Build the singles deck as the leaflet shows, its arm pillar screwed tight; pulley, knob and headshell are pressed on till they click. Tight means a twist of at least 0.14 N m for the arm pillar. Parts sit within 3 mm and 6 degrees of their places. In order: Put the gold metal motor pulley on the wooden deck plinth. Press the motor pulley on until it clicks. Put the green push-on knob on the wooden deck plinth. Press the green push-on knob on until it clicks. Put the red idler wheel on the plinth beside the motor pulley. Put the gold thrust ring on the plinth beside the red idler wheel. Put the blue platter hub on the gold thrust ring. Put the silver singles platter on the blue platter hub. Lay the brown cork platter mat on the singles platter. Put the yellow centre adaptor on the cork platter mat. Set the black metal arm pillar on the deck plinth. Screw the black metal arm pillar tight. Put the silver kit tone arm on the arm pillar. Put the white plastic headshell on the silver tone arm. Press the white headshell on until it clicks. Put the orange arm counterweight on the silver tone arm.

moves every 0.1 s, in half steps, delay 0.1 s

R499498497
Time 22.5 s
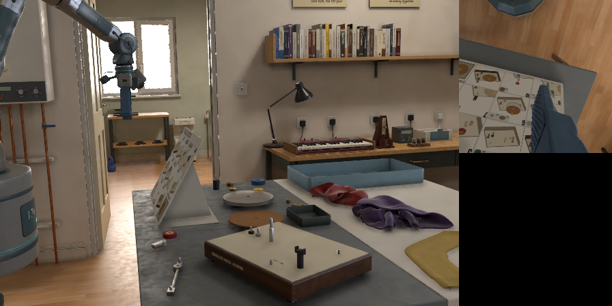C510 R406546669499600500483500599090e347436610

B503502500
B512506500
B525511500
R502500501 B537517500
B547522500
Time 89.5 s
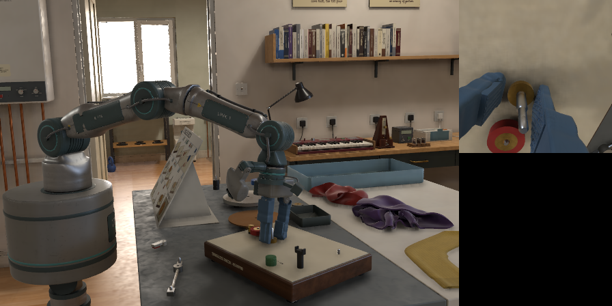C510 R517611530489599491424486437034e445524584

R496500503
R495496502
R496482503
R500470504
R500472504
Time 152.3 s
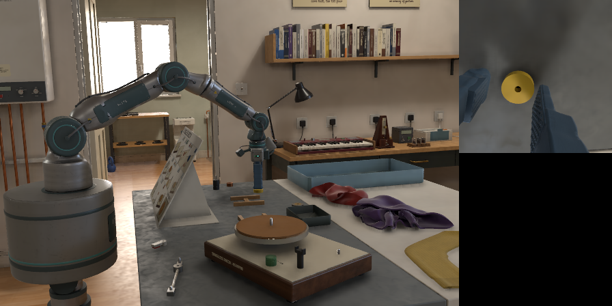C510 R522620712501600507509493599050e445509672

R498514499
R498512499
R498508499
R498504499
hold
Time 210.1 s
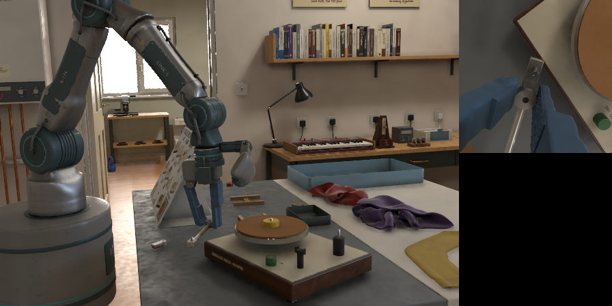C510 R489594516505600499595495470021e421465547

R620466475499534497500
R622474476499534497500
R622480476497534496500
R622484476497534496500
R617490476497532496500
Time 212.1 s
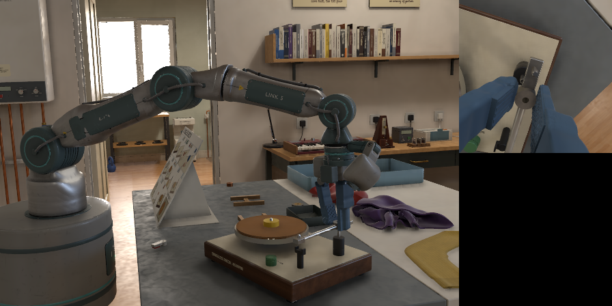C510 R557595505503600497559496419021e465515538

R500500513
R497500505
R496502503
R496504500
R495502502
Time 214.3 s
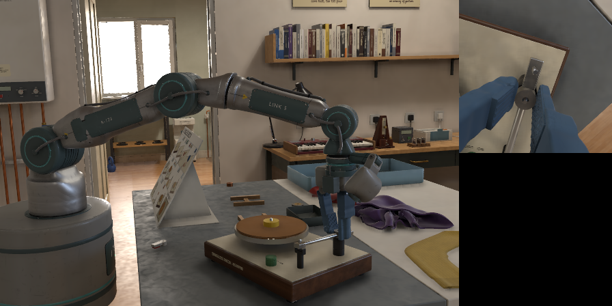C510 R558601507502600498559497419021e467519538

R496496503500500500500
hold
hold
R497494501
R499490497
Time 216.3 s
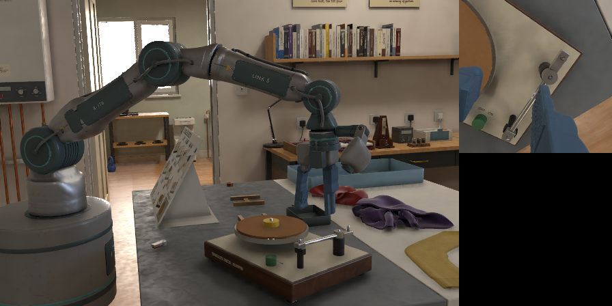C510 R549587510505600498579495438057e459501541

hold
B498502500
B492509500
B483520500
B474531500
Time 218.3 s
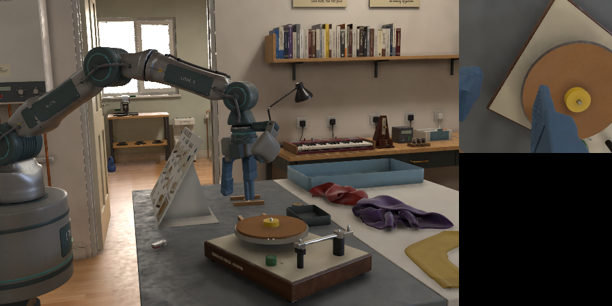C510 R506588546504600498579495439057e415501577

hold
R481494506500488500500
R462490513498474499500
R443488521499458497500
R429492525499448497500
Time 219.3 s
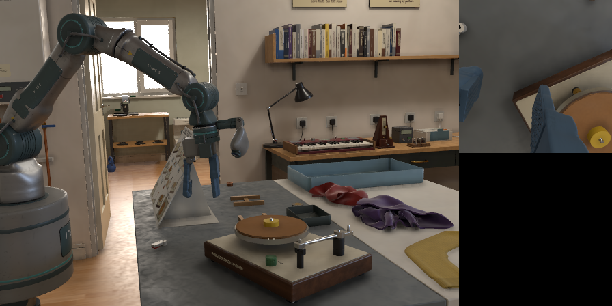C510 R481588555509600501600491498057e397478582

R397538536501430498500
R400550535501432498500
R409562530501438498500
R427568526502450501500
R446566518502464501500
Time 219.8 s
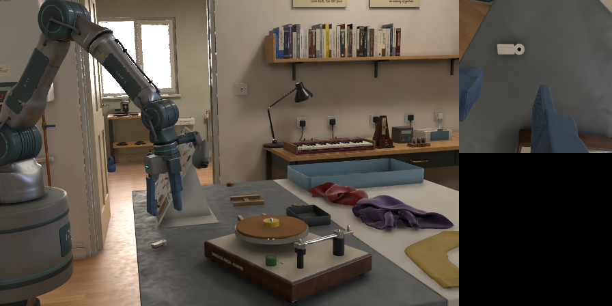C510 R456600563510599506582488556057e386469584

R467556513502478501500
R481544506500490500500
R492524503
hold
R499498502500500500500
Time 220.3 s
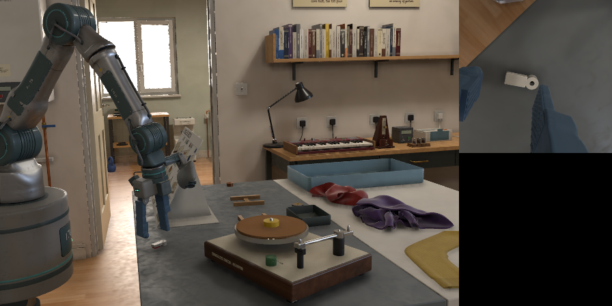C510 R448614566509599508570488570057e390473582

hold
R499500502
R500508504500498500500
R502518510500496500500
R504524511500494500500
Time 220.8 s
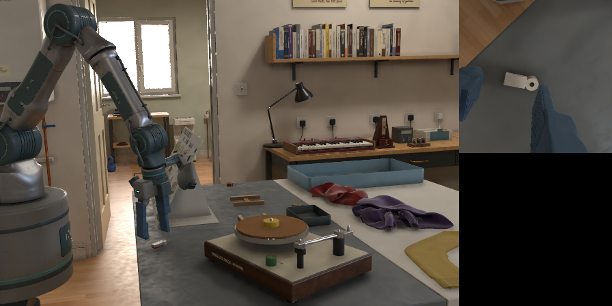C510 R448615566509599509570488570057e391473581

R502524510
R501522507500498500500
R500518504
R500514504
R500510504
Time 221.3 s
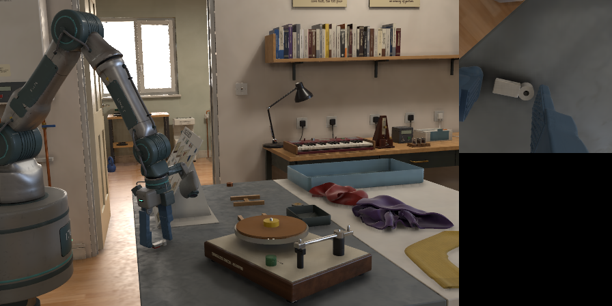C510 R449621568508599509568488572057e396477581

R498506504
R499504502
hold
hold
hold
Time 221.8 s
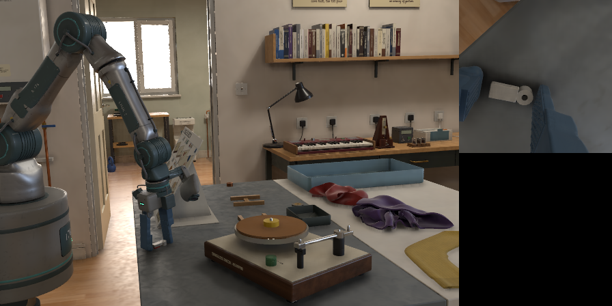C510 R449623569508599509568488572057e397478581

hold
hold
R497500501501498498481
hold
hold
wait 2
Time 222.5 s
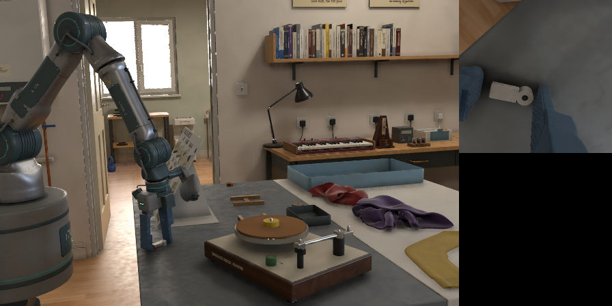C510 R449623569508599509568488573057e397478581

hold
hold
hold
R501492503
R501478503
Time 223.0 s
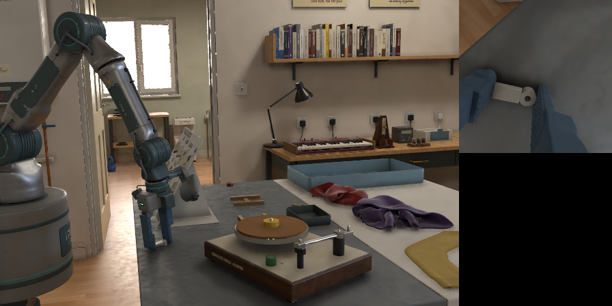C510 R449623568508599509567488573044e397478580

R497456501
R496438500
R497444501
R499470502
R499492502
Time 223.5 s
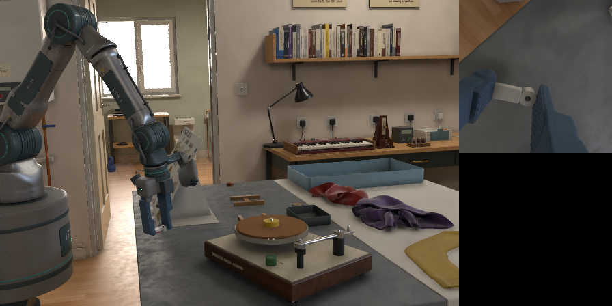C510 R449612568509599509567487573044e391473583

hold
hold
R501474498500502500500
R505450494
R516430481500504500500
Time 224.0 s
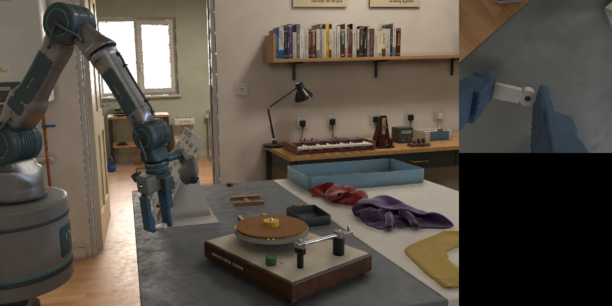C510 R450609568508599509568488572044e390472583

R529424470500506500500
R543424454500506500500
R550430445499506497500
R550446445499508497500
R546460452
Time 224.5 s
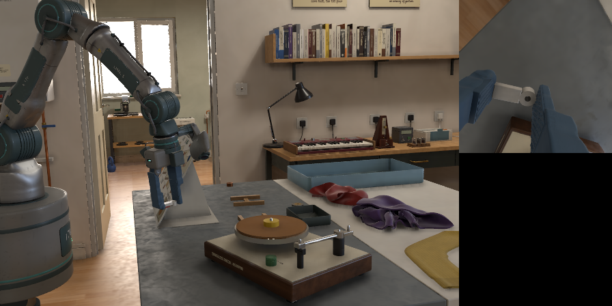C510 R460591557510599509571487569044e385469582

R537472462500506500500
R528480471
R514488485499502497500
hold
hold
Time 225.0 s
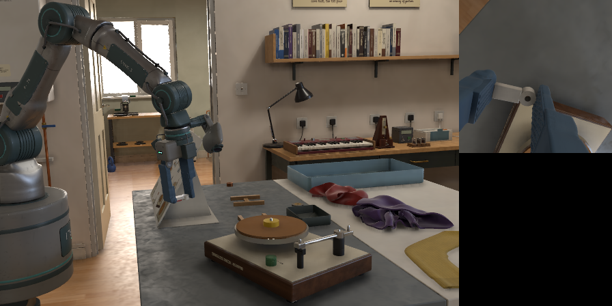C510 R468586549510599509574487566044e388472579

hold
hold
B505495500
B513486500
B522475500
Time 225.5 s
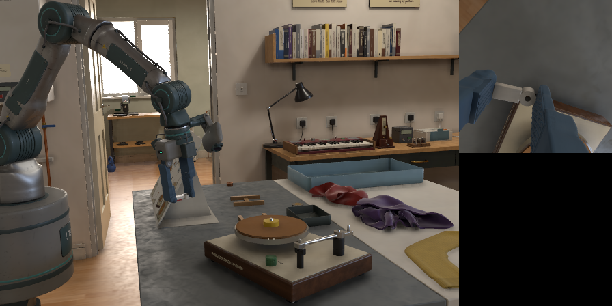C510 R469586549511599508574486566044e389472578

B530466499
B537459499
B541454499
B543451499
B543452499
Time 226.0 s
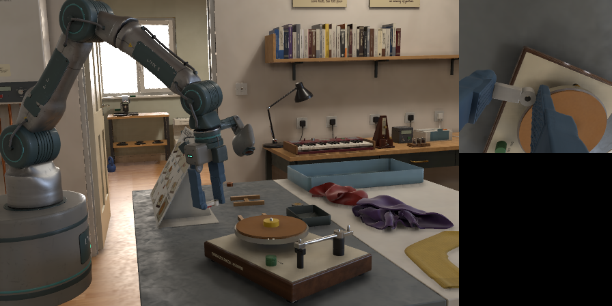C510 R490587532511599508574487566044e408472563

B541455500
B536460500
B529468499
B520478499
B511488500
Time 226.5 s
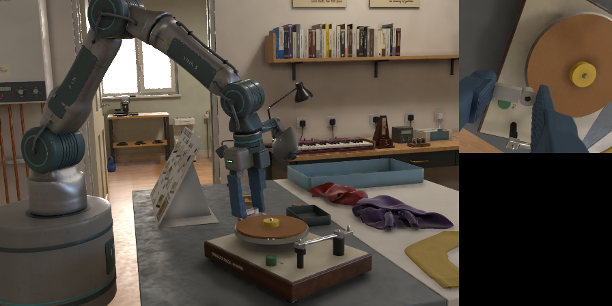C510 R511587514510599509574487566044e430472545

hold
hold
hold
hold
hold
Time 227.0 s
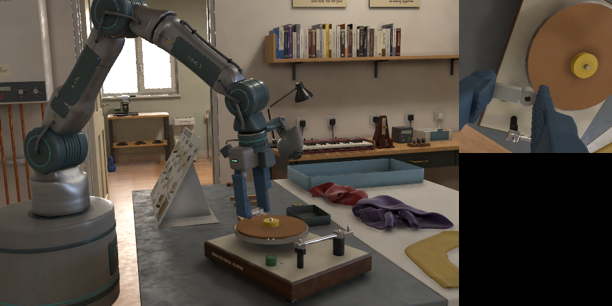C510 R513586513511599508574486566044e433472542

hold
R500496500
R512492486500502500500
R529486470500504500500
R544484453501506498500
R556486441499506497500
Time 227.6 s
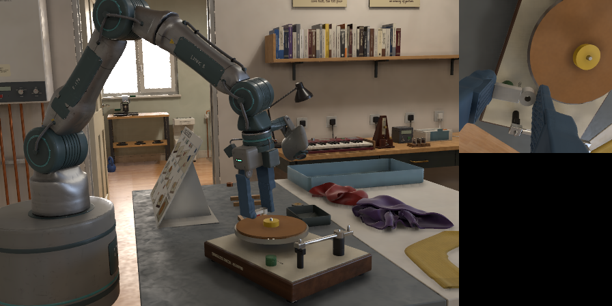C510 R516585509511599508575487565044e435474541

R564494434499508497500
R565504432499508497500
R556520441499508497500
R542532456
R524538474
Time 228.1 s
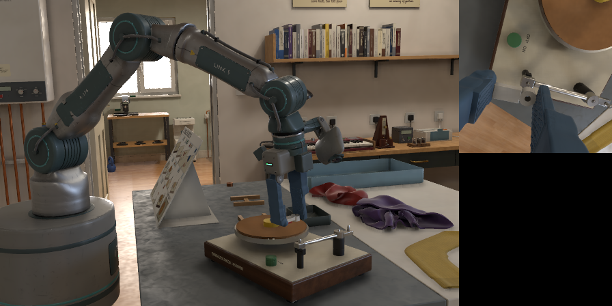C510 R532586493512599508579486560044e447488531

R510534489499502497500
R501518498
R499504502
R496496503498500499500
hold
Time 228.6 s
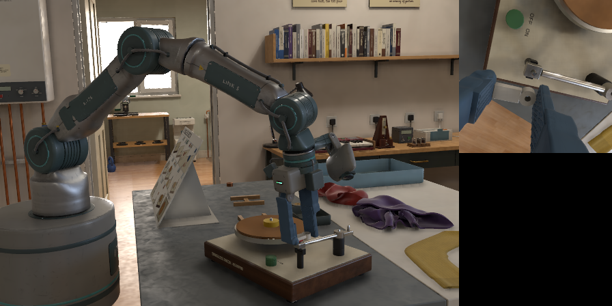C510 R536593489513599508580485559044e450494528

hold
R491500513498500499500
R485504526497500496500
R484502528496500496500
R488502519
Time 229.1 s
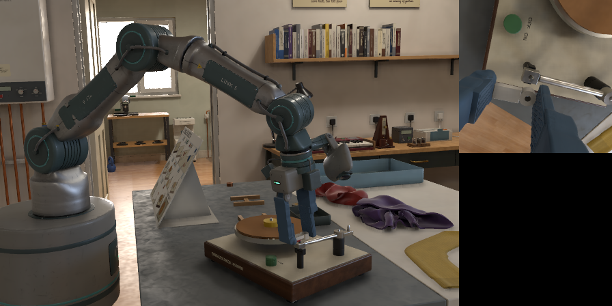C510 R535594491514599506579485559044e449491530

R493504510
R497504505502500501500
R498502504
R497500501
R497500501
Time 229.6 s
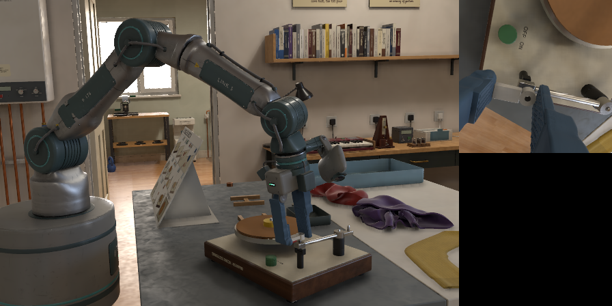C510 R533595494515599506579485559044e448490531

R497502501
hold
R499502502
hold
hold
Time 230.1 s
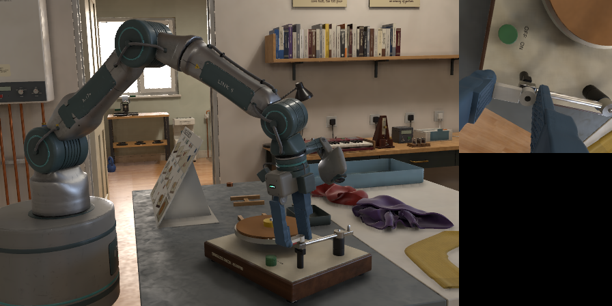C510 R533596494515599506579485559044e449490531

hold
R496498503
R496502503
R499504502
R499504502500500500510
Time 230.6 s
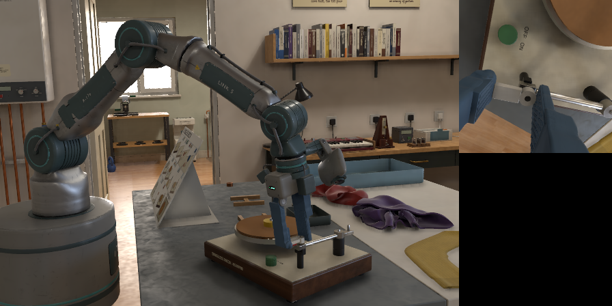C510 R533597494515599506579485559044e449490531

hold
R498498504500500500509
hold
hold
R499496502
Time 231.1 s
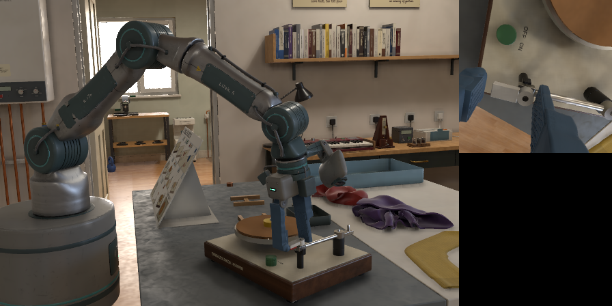C510 R534598494515599506579485559053e449491531

R501494503
R500486504
R496476503
R496474500497500501500
R493480496497500505500
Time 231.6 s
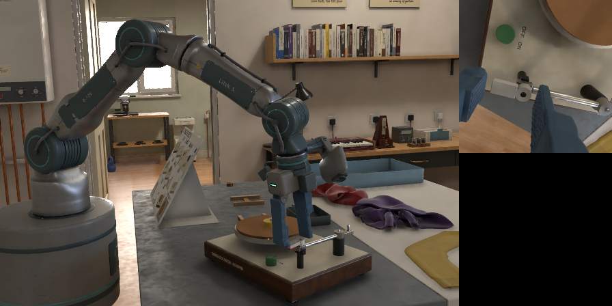C510 R534595494515599506579485559053e449490531

R490492493496502512500
R485498490494502517500
R485504490493500519500
R486502493492500516500
R491506496496500509500
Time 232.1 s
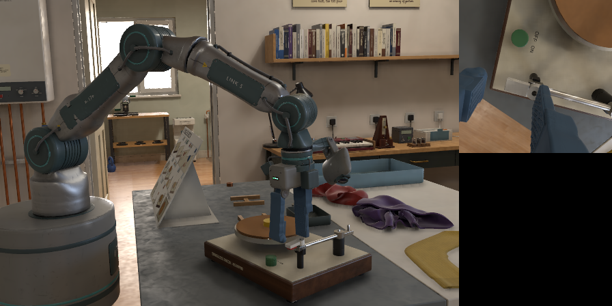C510 R531594492502600501581498559053e451492531

R496506500
R497506501
R497504501
hold
R497502501
hold
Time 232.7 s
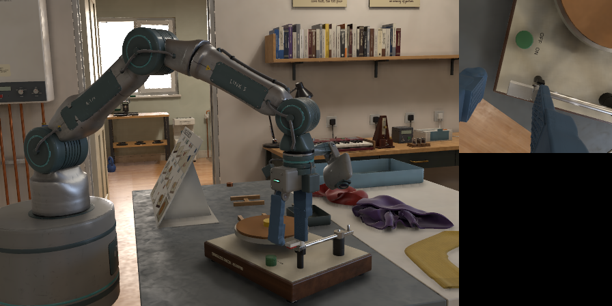C510 R531596491500600500581500559053e452494531

hold
R496508503
R496514503
R496518503
R496522503
R497522501
R497520501
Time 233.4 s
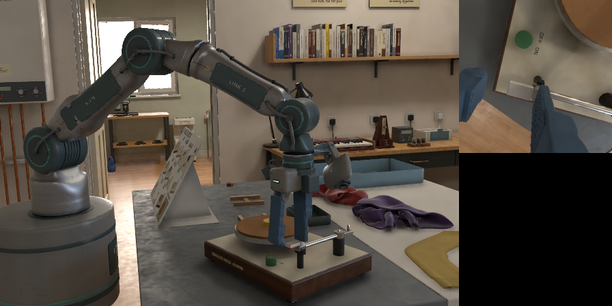C510 R531596491500600500581500559053e453495531

R497512501
R496502503
R496500503
hold
hold
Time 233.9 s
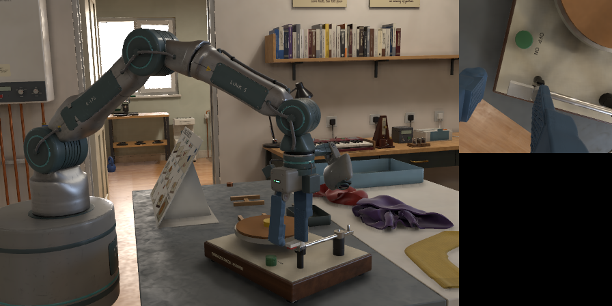C510 R531596491500600500581500559053e453495531

R496494503
R496486504
R495464524500504500500
R491446549500508500500
R488446583501512498500
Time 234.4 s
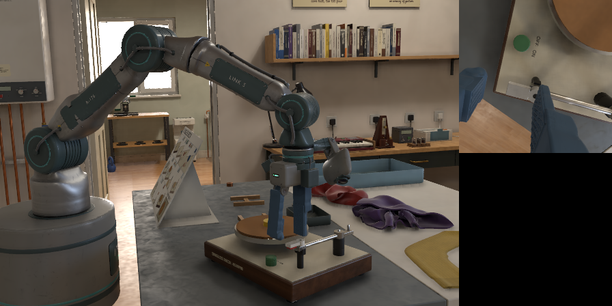C510 R531592494500600500582500557053e452493532

R484458608501514498500
R482472625501514498500
R481480631500514500486
R481486631503514499500
R481490631503514499500
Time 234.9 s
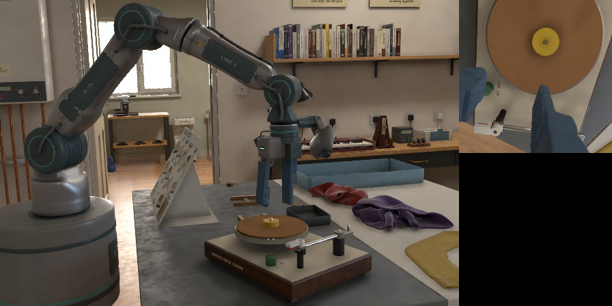C510 R527584524501600499588499547053e445479547

R479492631503514499500
R481494631503514499500
R481498631503514499500
R481500631501514498500
R480502633500512500500
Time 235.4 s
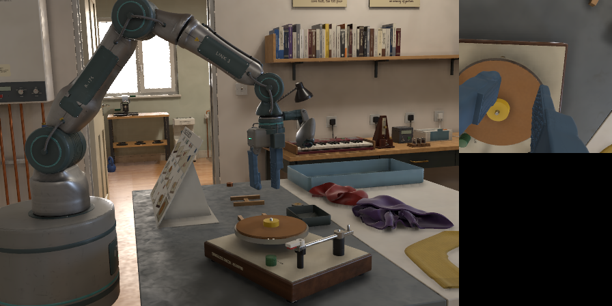C510 R522583557502600500594498535039e439472562

R481500631503512499500
R481504631503512499500
R482506630503512499500
R481508631503512499500
R482510630503512499500
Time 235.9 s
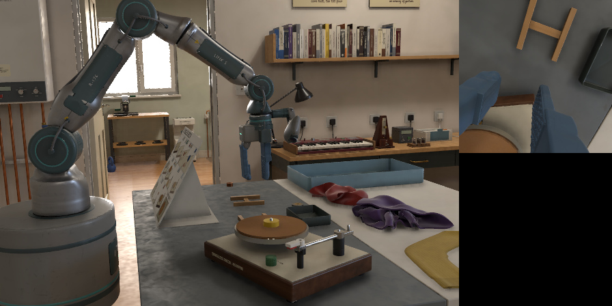C510 R518585592503600500597497524039e436470577

R482510630503512499500
R480512629503512499500
R480514629503512499500
R480516629503512499500
R483518628501512498500
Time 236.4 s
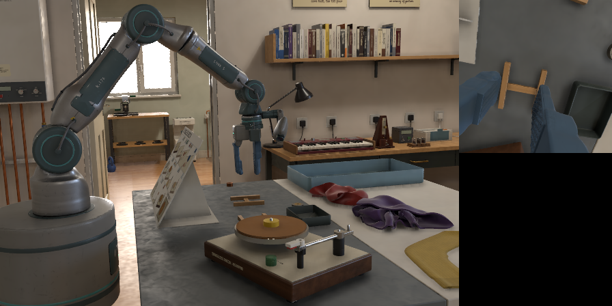C510 R514588625503600500599497513039e437473592

R483520628501512498500
R481524627503512499500
R480526624503512499500
R481530623503512499500
R484536622503512499500
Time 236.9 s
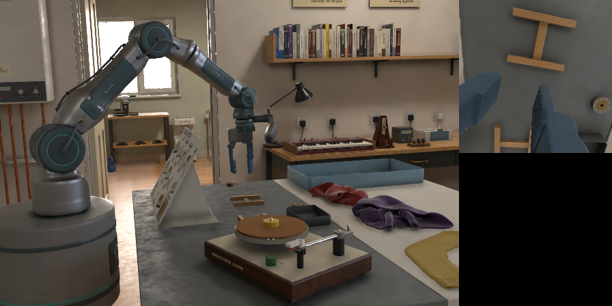C510 R510595659504600499600496501039e439482610

R485542615503510499500
R485546606503510499500
R486548587503508499500
R489550566501506498500
R495546542
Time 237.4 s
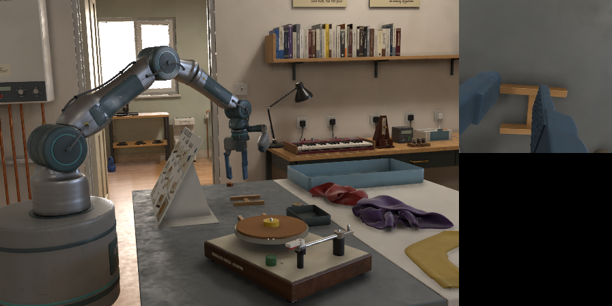C510 R506607686504600499600496492039e441498627

R497538523503502499500
R499520506
R498506499
hold
hold
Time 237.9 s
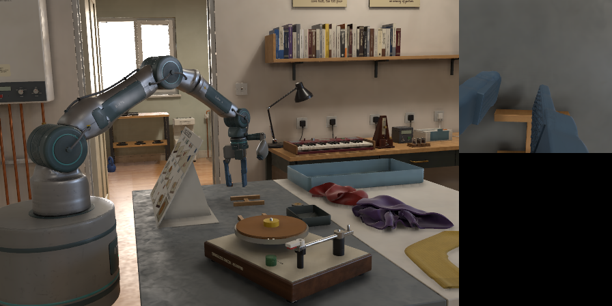C510 R506614691505600499599495491039e442505632

hold
hold
R500496496
R501496494
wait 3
B500502500
B499511500
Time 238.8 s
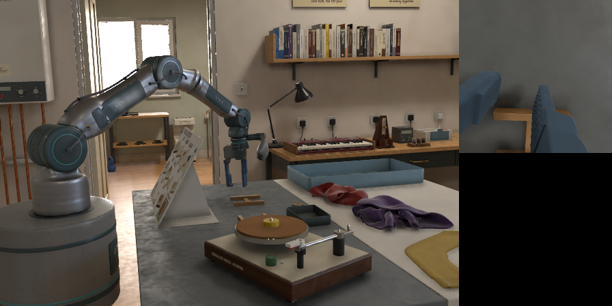C510 R506614691505600499599495491039e443505632

B498526500
B497541500
B497552500
B496558499
B496560499
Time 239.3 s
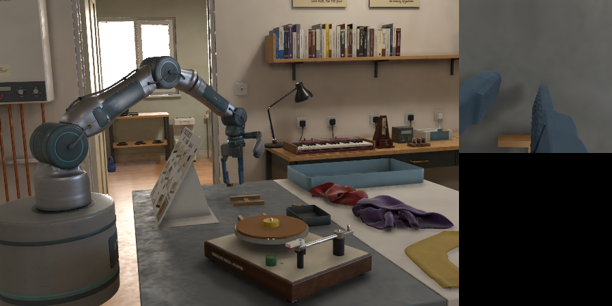C510 R502614705505600500599495491039e439505647

B496557500
B497550500
B497538500
B498523500
hold
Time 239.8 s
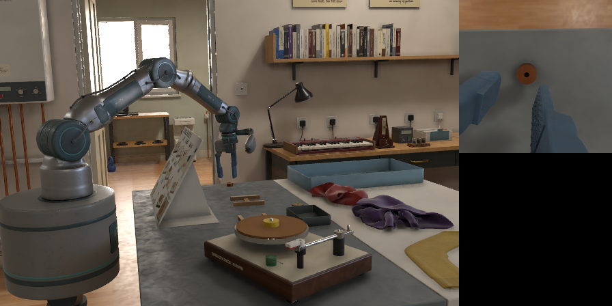C510 R496614732505600499599495491039e433505672

hold
hold
hold
hold
hold
